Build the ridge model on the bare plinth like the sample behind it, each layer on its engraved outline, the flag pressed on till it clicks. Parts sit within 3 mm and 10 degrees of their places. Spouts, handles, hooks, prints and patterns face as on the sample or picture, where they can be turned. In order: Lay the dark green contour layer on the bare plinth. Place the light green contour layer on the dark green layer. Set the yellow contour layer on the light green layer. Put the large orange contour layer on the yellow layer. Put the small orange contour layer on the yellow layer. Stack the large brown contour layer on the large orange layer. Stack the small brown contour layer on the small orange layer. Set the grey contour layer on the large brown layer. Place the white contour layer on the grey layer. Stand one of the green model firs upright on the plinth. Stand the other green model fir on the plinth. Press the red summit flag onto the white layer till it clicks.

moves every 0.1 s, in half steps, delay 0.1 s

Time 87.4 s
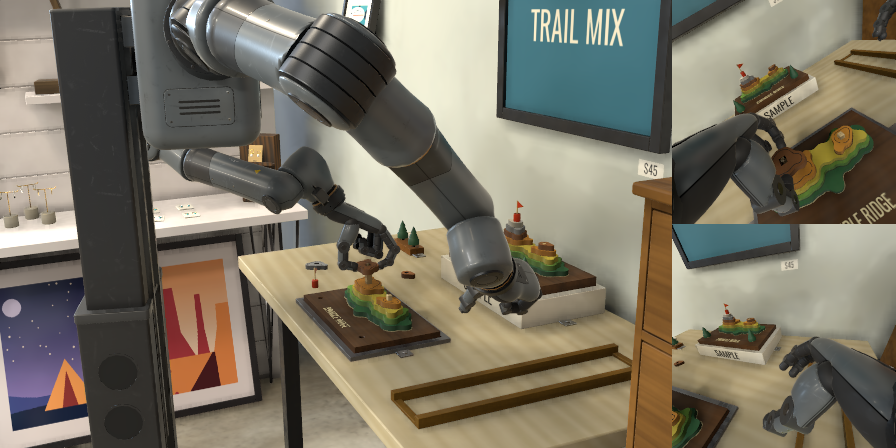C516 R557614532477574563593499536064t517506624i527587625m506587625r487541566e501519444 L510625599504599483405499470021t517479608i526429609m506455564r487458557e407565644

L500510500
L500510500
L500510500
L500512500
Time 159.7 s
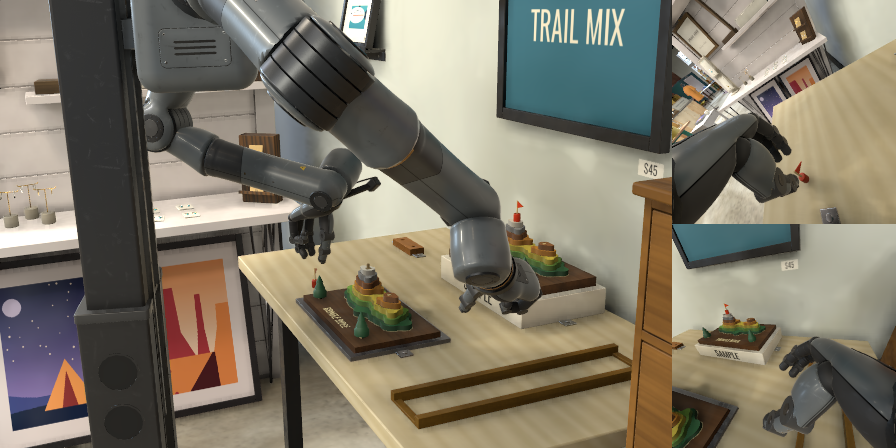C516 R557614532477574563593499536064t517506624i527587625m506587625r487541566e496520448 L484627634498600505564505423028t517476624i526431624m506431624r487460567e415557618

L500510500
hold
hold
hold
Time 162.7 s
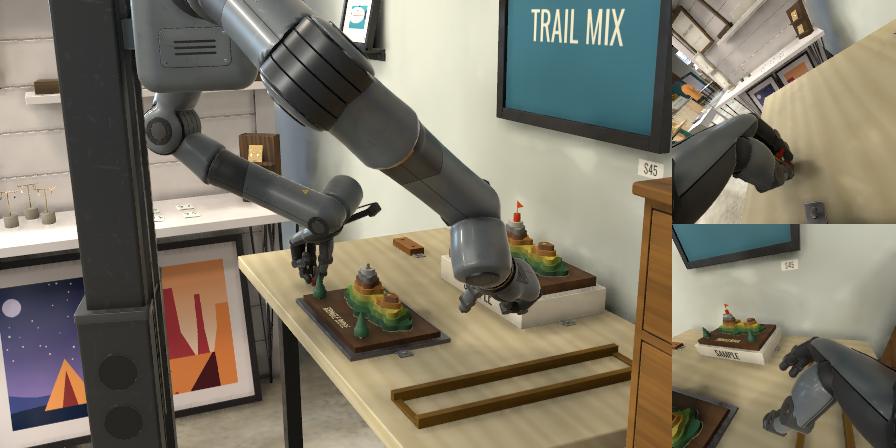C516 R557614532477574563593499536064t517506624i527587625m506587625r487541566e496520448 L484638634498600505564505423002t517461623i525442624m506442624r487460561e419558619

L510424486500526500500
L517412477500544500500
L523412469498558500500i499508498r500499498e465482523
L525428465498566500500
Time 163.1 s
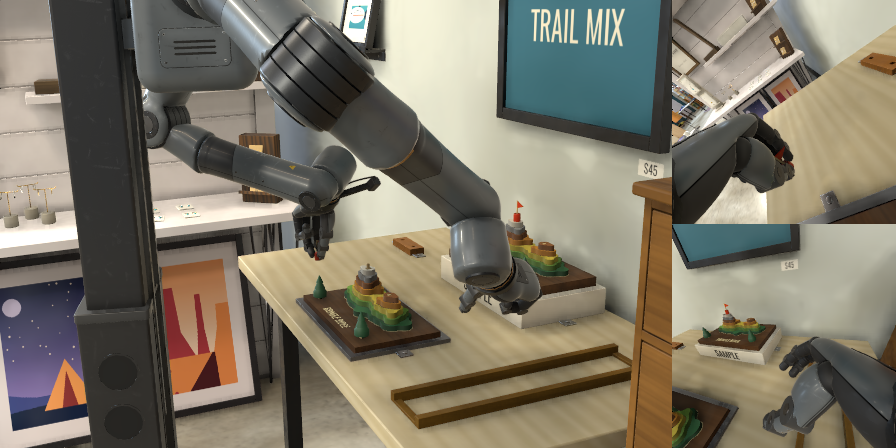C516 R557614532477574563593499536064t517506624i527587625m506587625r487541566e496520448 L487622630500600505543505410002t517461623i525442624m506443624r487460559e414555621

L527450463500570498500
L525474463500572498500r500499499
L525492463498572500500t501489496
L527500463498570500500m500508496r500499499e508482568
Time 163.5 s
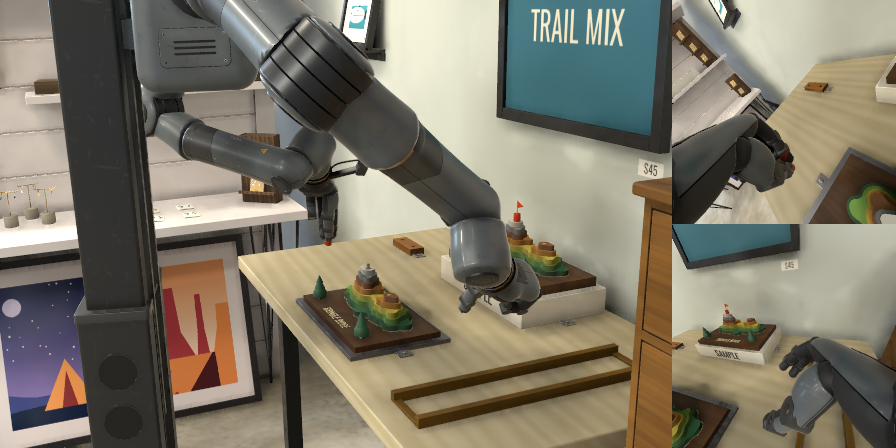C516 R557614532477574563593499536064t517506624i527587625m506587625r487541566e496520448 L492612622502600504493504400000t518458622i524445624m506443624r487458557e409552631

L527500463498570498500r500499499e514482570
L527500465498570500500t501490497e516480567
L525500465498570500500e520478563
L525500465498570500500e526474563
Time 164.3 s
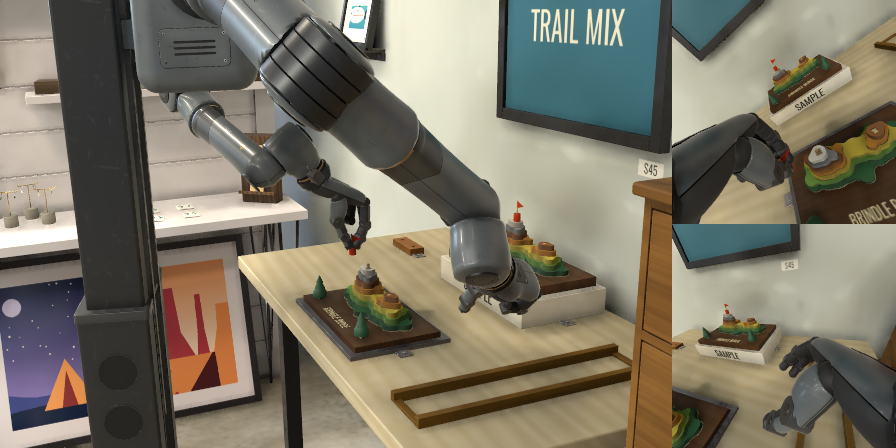C516 R557614532477574563593499536064t517506624i527587625m506587625r487541566e496520448 L503613606502600500410502456000t517458622i524445624m506443625r486457556e419543658

L527498465498568500500
L525500469498562500500
L521500475498550500500
L514500486498532502500
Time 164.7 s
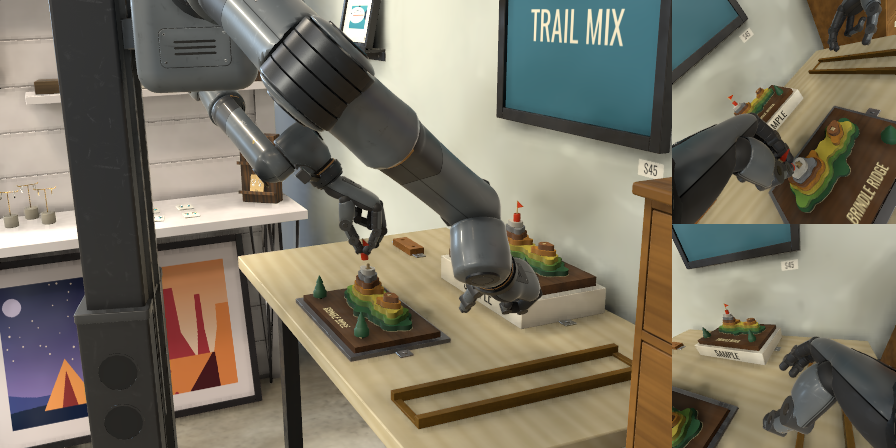C516 R557614532477574563593499536064t517506624i527587625m506587625r487541566e496520448 L508613599501600499400501502000t517458622i524445624m506443625r486457556e429538667

L506500492498516502500
L502504496498506500500
L502506498
L500504500
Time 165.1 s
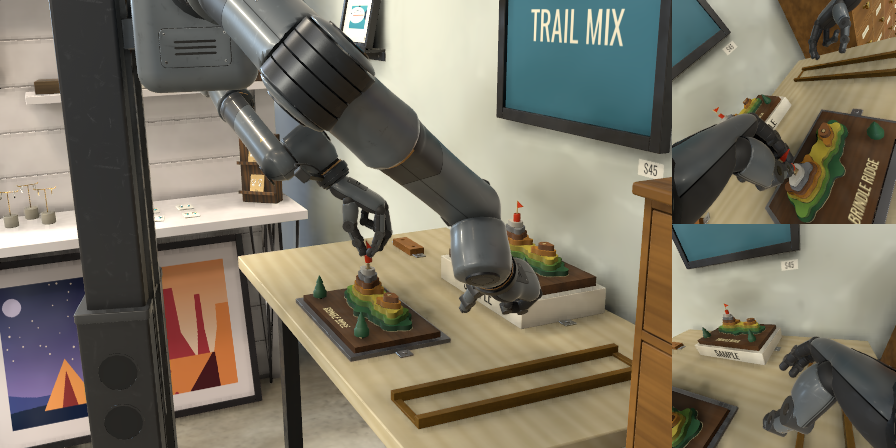C516 R557614532477574563593499536064t517506624i527587625m506587625r487541566e496520448 L510613598500600498401501514000t517458622i524445624m506443625r486457556e433536670

hold
hold
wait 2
L500500502498498504500
L502500502494496510500
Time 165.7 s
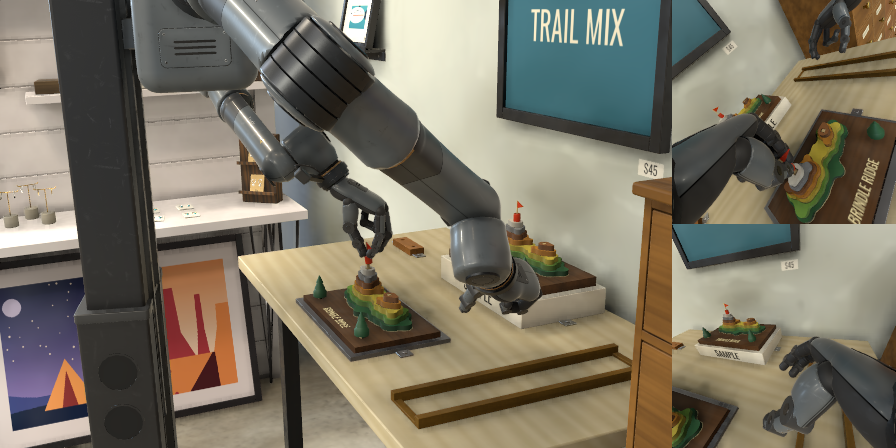C516 R557614532477574563593499536064t517506624i527587625m506587625r487541566e496520448 L510614598500600497401501514000t517458622i524445624m506443625r486457556e433536670

L504500504487492520500t500491497m500510495
L504500504481488529500
L504498504485490525500
L502498504491494516500
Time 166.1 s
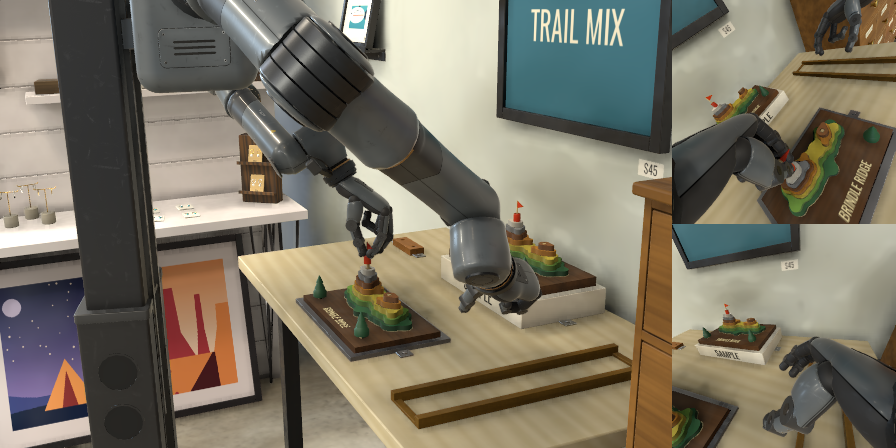C516 R557614532477574563593499536064t517506624i527587625m506587625r487541566e496520448 L510614598487598488401488508000t517458622i524445624m506443625r486457556e437535672

L500500502t500495499i500503499m500508496
hold
Lm500508495
Lt500493498m500509495
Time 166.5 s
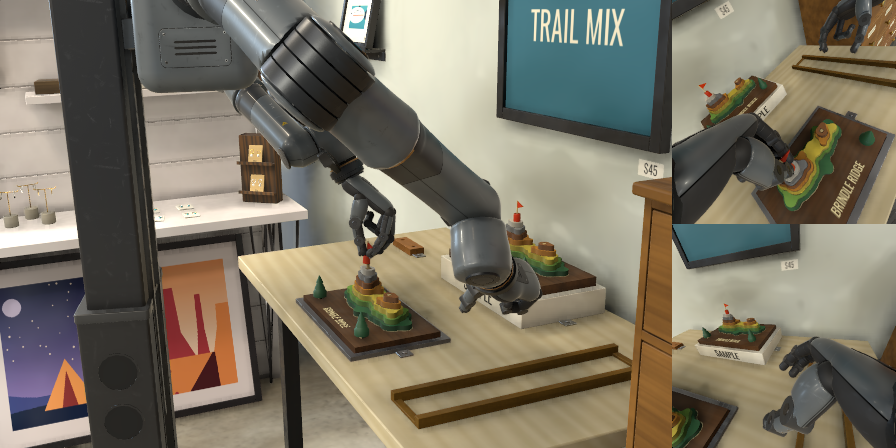C516 R557614532477574563593499536064t517506624i527587625m506587625r487541566e496520448 L510614598480597484402481506000t517459623i524445624m506443625r486457556e439534673

hold
hold
hold
hold
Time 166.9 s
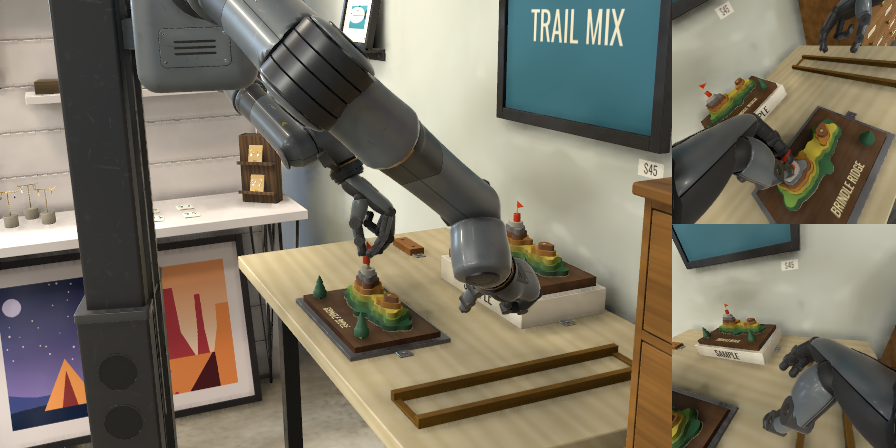C516 R557614532477574563593499536064t517506624i527587625m506587625r487541566e496520448 L510614598480597484402481506000t517459623i524445624m506443625r486457556e439534673

R492496504504496504500
R484492509508490508500
R476488513512486510500
R472486513514486512500
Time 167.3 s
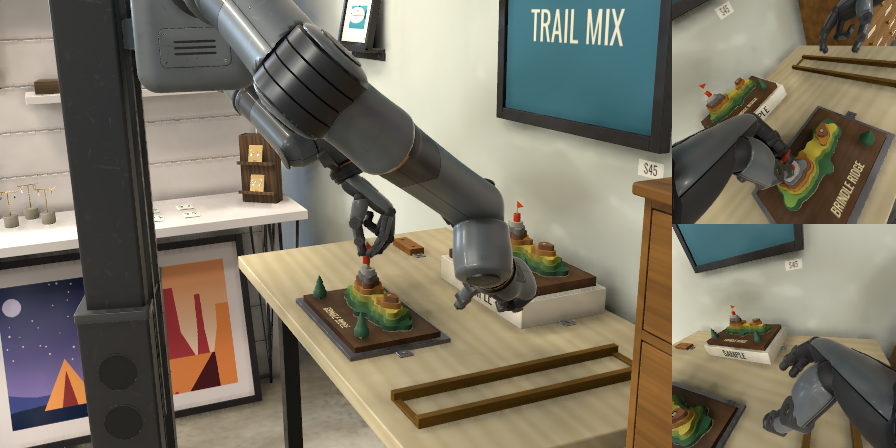C516 R554613533471571564591501540064t517506624i527587625m506587625r487541566e495522448 L510614598480597484402481506000t517459623i524445624m506443625r486457556e439534673

R476488511512488510500
R484492509508490506500
hold
hold
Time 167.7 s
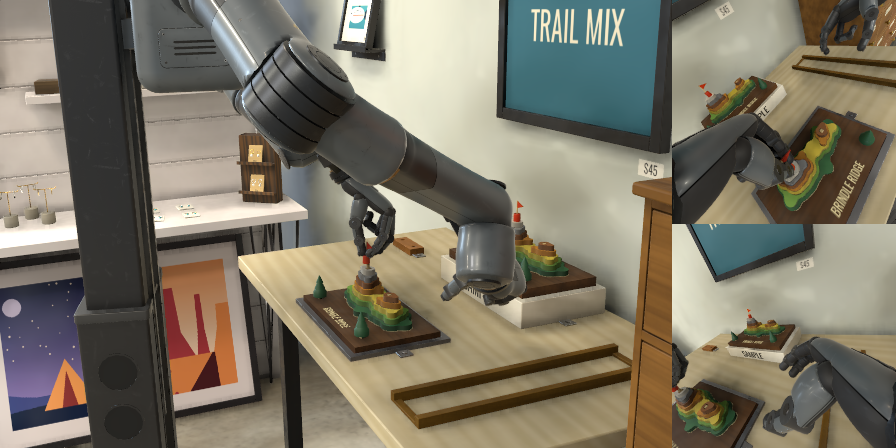C516 R550610535462564567588502548064t517506624i527587625m506587625r487541566e491526449 L510614598481597484402481506000t517459623i524445624m506443625r486457556e439534673

R500500500500500502500
hold
hold
hold
L500500500504504496500
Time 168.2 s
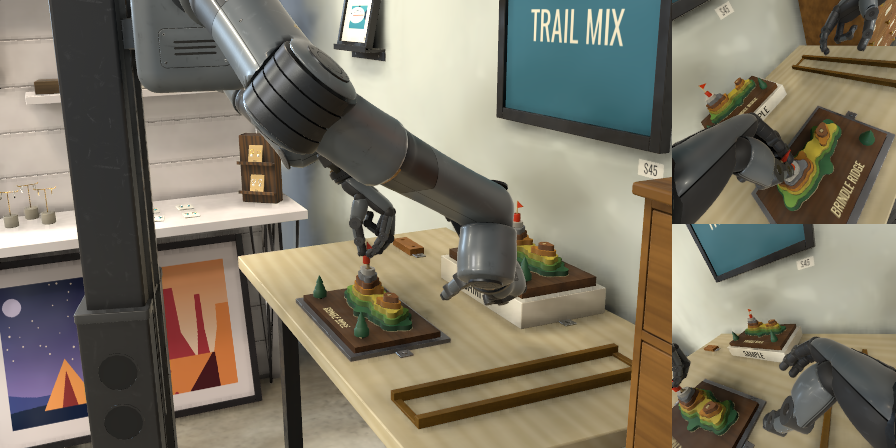C516 R550611535461563567588503548064t517506624i527587625m506587625r487541566e492526449 L510614598480597484402481506000t517459623i524445624m506443625r486457556e439534673

L500500500508510492500e502498502
L500500498506510492500
L500500500504506494500
L500504500
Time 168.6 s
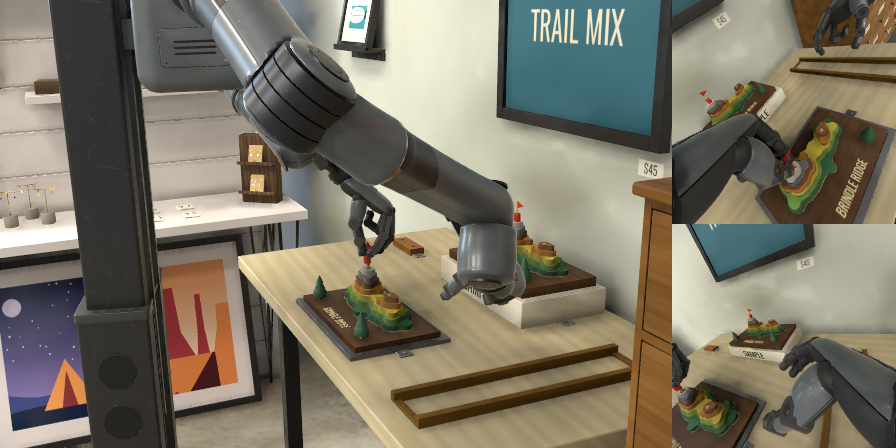C516 R550610535461563567588503548064t517506624i527587625m506587625r487541566e492526449 L510614598484598488402485511000t517459623i524445624m506443625r486457556e439534673

L500506500502502498500
L500506500
L498506500500500500500
L500506500
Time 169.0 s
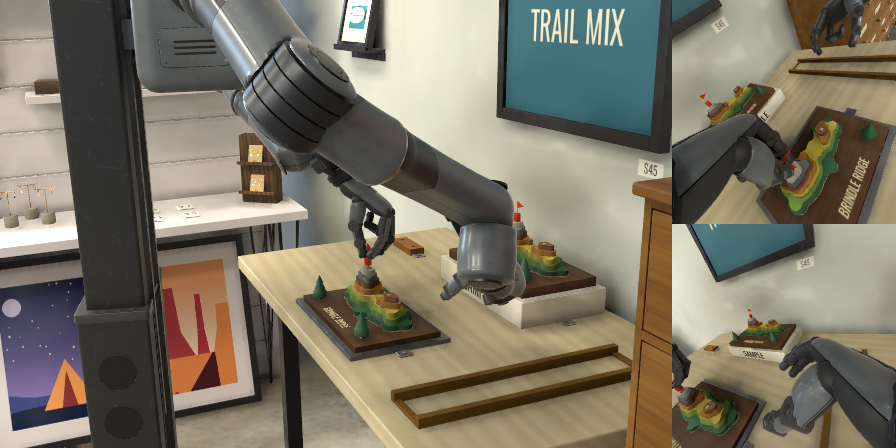C516 R550611535461563567588503548064t517506624i527587625m506587625r487541566e492526449 L510615598486598490402487512000t517459623i524445624m506443625r486457556e439534673

L500506500
L500504500
hold
hold
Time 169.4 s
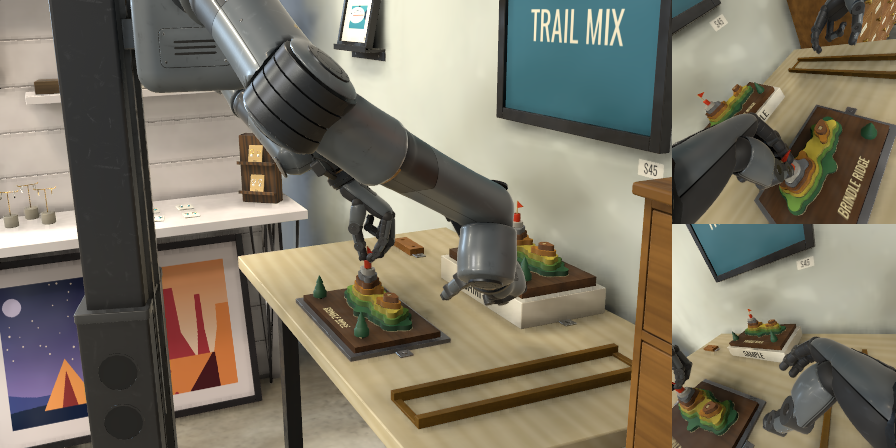C516 R550610535461563567588503548064t517506624i527587625m506587625r487541566e492526449 L510616598486598490402487512000t517459623i524445624m506443625r486457556e439535672

L500504500t500490496i500503499m500511494
L500506500t502482492i499507497m500514492r500500501
L498508500t503476489i499510496m500517490
L498510500t503473487i499512495m500519489
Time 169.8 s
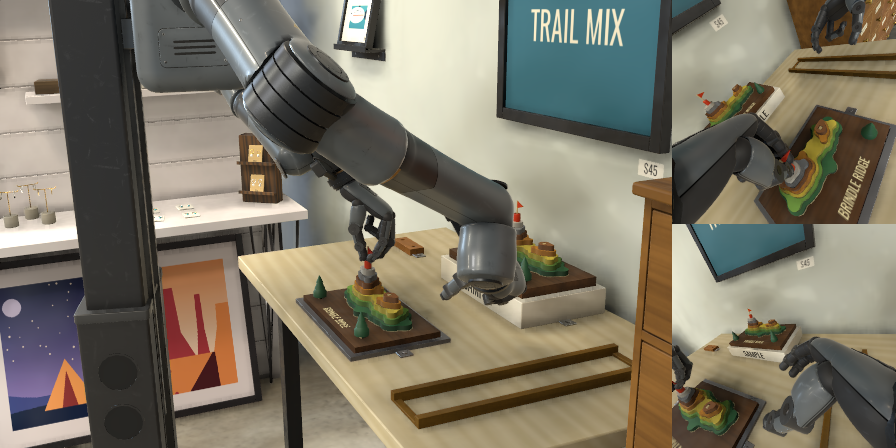C516 R550610535461564567588503548064t517506624i527587625m506587625r487541566e492526449 L510616598486598490402487512000t517459623i524446624m506443624r486457557e439535672

L498512500t504470485i499514494m500520488
L498514500t504469484i499515494m500521487r500500499
Lt504468483
L496514502
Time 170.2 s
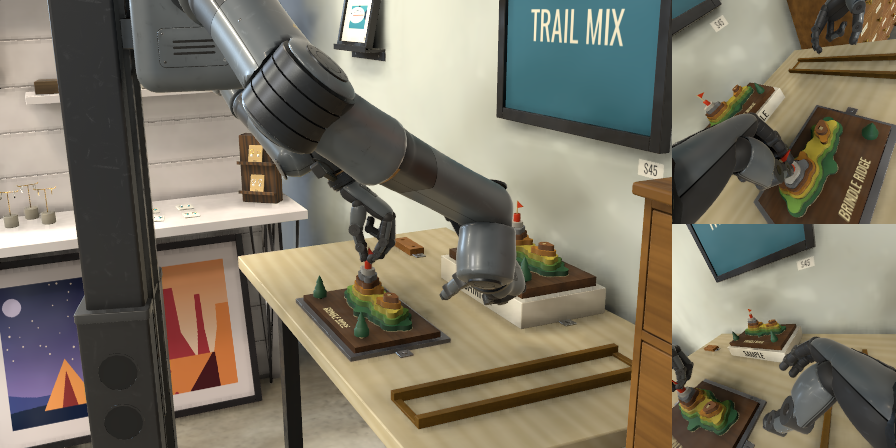C516 R549610535461564567588503548064t517506624i527587625m506587625r487541566e492526449 L511616598487599489401488512000t517459623i524446624m506444624r486457557e439535672

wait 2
L496508502
L496502502t503475488i499511495m500516490
Lt501492497i500504498m500506497
L498502500t500501500i500500499m500500499
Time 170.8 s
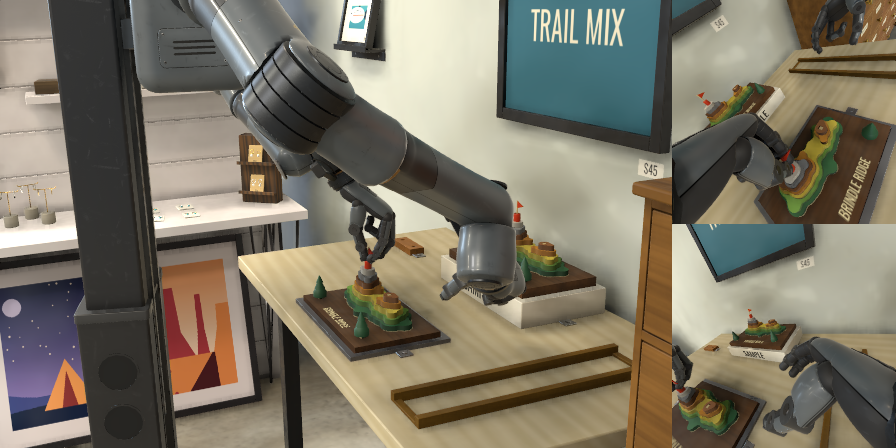C516 R550611535461563567588503548064t517506624i527587625m506587625r487541566e492526449 L510616598486598489402487512000t516458623i524446624m506444625r486457556e439535672

Lt500502500i500499500m500499500
L498502500t500502500i500498500m500498500
Lt500502500i500498500m500497500
Lt500507500i501494500m500494500r500501502
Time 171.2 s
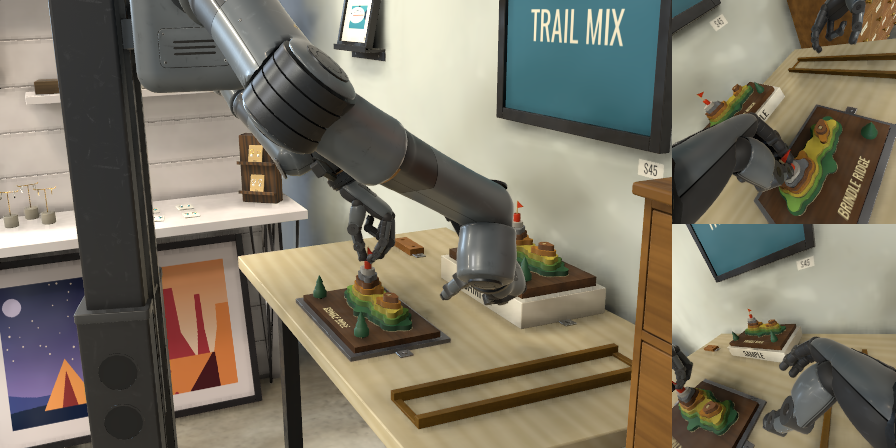C516 R550610535461564567588503548064t517506624i527587625m506587625r487541566e492526449 L510616598486598490402487512001t516461623i524445624m506443624r486457556e439535672

Lt501515500i501486501m500489500r500501505
Lt501518500i502481500m500488500r500501505
Lt500512500i501487500m500492500r500501505
Lt500505500i500496500r500501505
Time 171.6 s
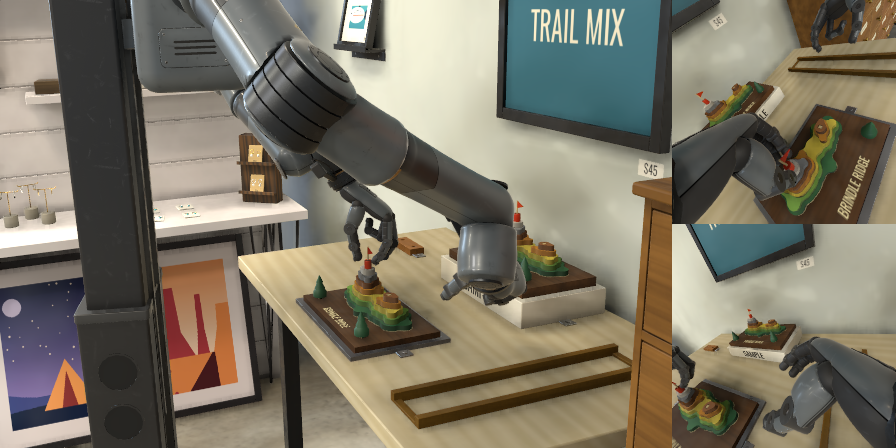C516 R550611535461563567588503548064t517506624i527587625m506587625r487541566e492526449 L510617598485598490402487512024t517473623i525432624m506432624r487458560e439535672

Lt500500501i500502501r500501505
hold
hold
hold
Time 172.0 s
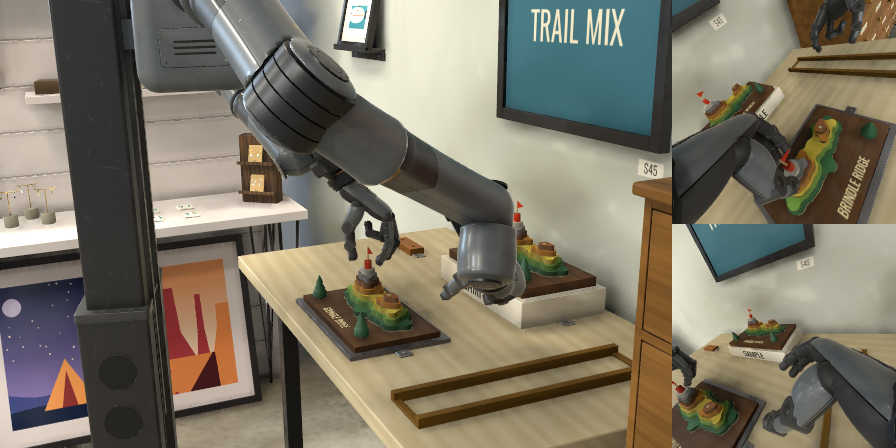C516 R550610535461563567588503548064t517506624i527587625m506587625r487541566e492526449 L510617598485598490402487512032t517478624i526429625m506429624r487459566e439535672

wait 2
L500498500
L500496500
L500490500
L500484500
L500480500
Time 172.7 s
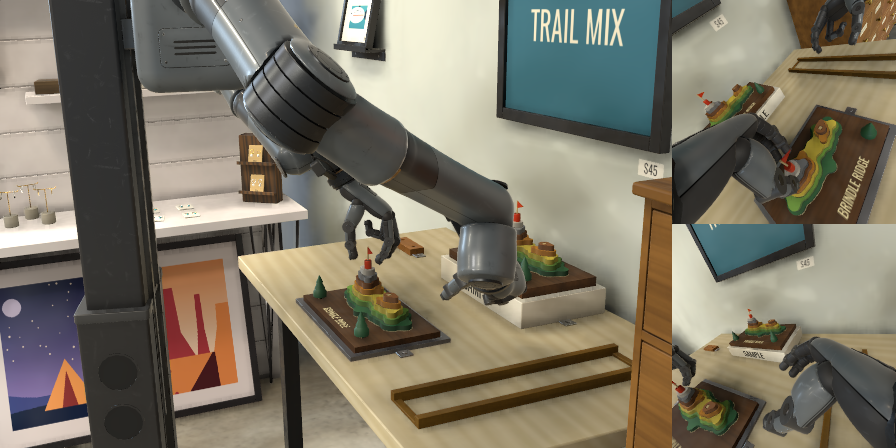C516 R550610535461563567588503548064t517506624i527587625m506587625r487541566e492526449 L510615598486598489402487512032t517477624i526429625m506429624r487459566e439535672

L500478500
L500486500
hold
hold
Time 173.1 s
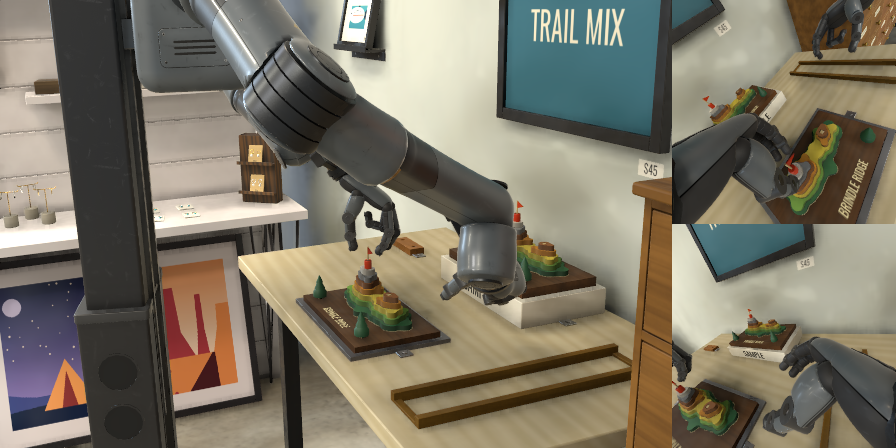C516 R550610535461563567588503548064t517506624i527587625m506587625r487541566e492526449 L510611598486598490402487512032t517477624i526429625m506429624r487459566e439533673

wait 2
L500488500t500505500i500495500m500495500
L500472502t500511500i501490500m500489500e506484512
L500460510498496500500t500516500i501485500m500485500e503472520
L505456522492492500500t500515500i501486500m500486500
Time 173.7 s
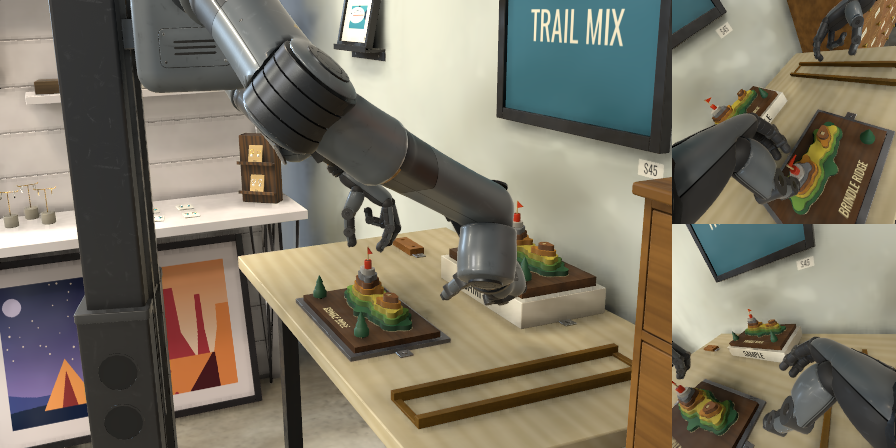C516 R550610535461563567588503548064t517506624i527587625m506587625r487541566e492526449 L510609599486598490402487512040t517481624i526425625m506425625r487459566e439532674

L510470552482482497500
L517488583472468495500
L522500611464458491500i500498500m500498500
L524504627460452487500
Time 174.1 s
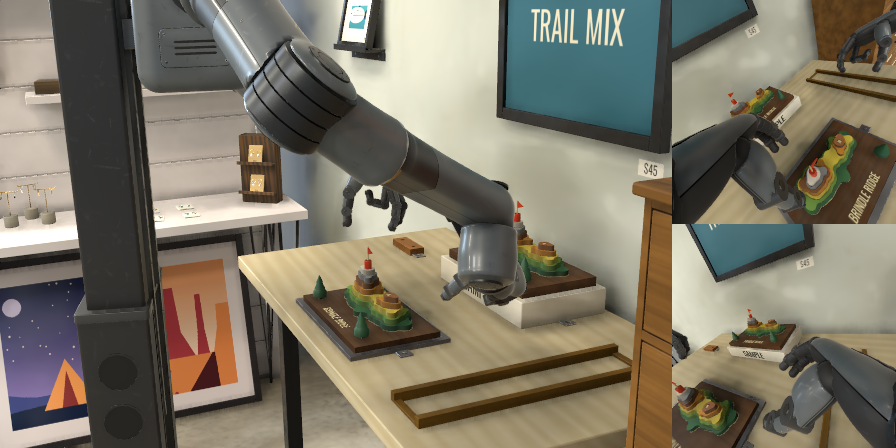C516 R550611535461563567588503548064t517506624i527587625m506587625r487541566e492526449 L513602608490596476401489499068t517496624i527411625m506411625r487459566e434521680

L522504631459450481500
L522504629463450479500
L518506617469456479500
L513506596475462481500
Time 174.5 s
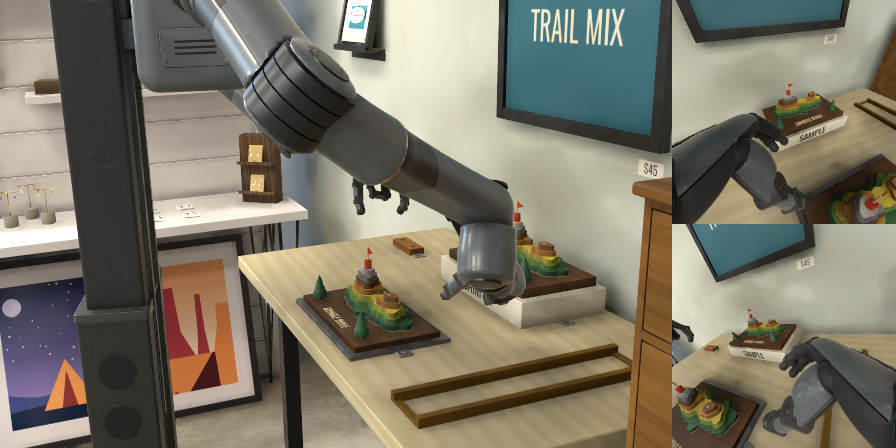C516 R550610536461563567588503548064t517506624i527587625m506587625r487541566e492526449 L519602635514585449406496467070t517496624i527410625m506410625r487459566e416517676

L508506562484474487500
L505504532494486492500
L504502512498494496500
hold
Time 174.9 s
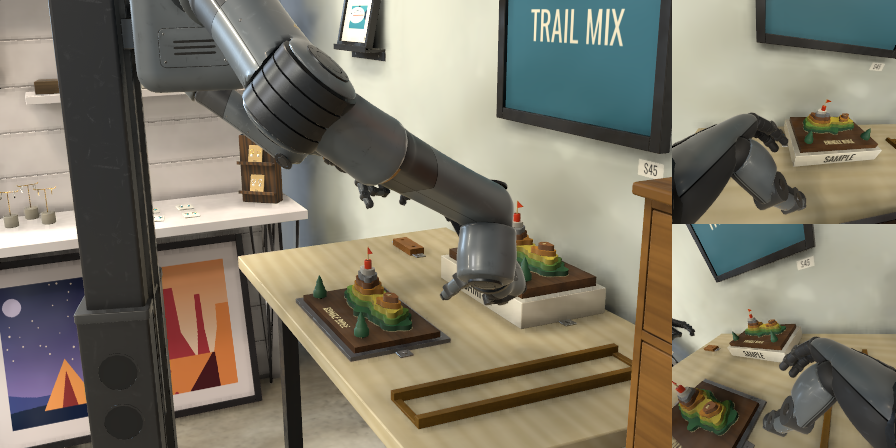C516 R550610535461564567588503548064t517506624i527587625m506587625r487541566e492526449 L521602649533575442413499450070t517496624i527410625m506410625r487459566e407523668

hold
hold
hold
hold
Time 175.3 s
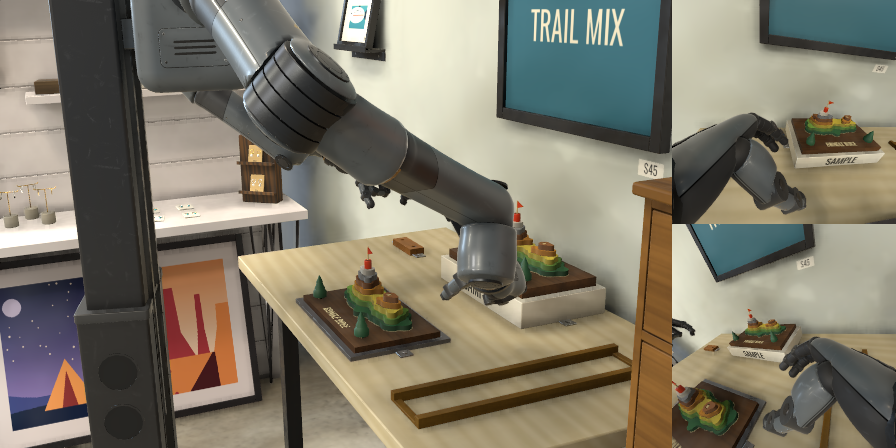C516 R550610535461563567588503548064t517506624i527587625m506587625r487541566e492526449 L522603649534575442414500449070t517496624i527410625m506410625r487459566e407524667

hold
hold
hold
hold
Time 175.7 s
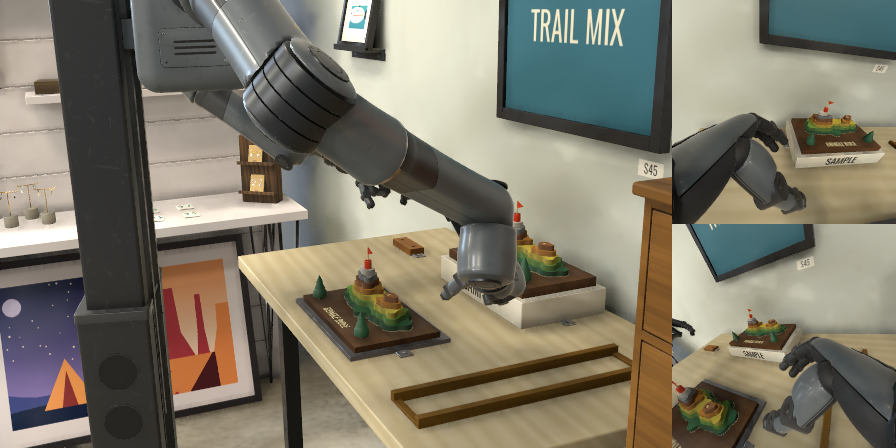C516 R550610535461564567588503548064t517506624i527587625m506587625r487541566e492526449 L522603649534575443414500449070t517496624i527410625m506410625r487459566e407524667

hold
hold
hold
hold
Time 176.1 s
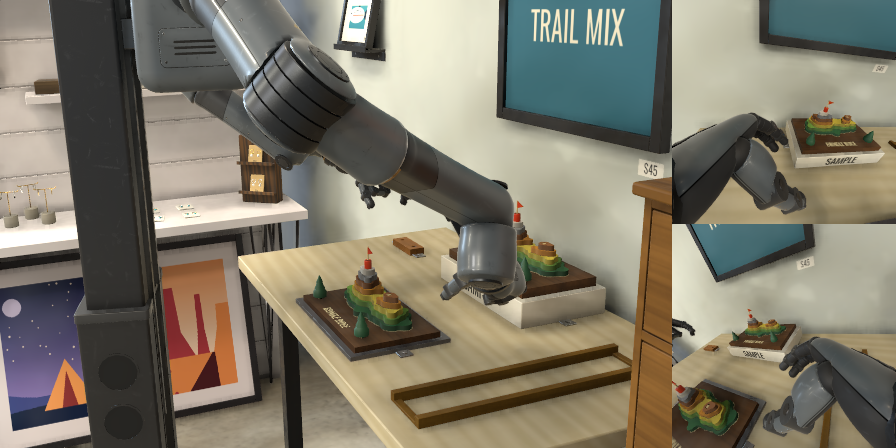C516 R550610535461563567588503548064t517506624i527587625m506587625r487541566e492526449 L522603649534575443414500449070t517496624i527410625m506410625r487459566e407524667

done
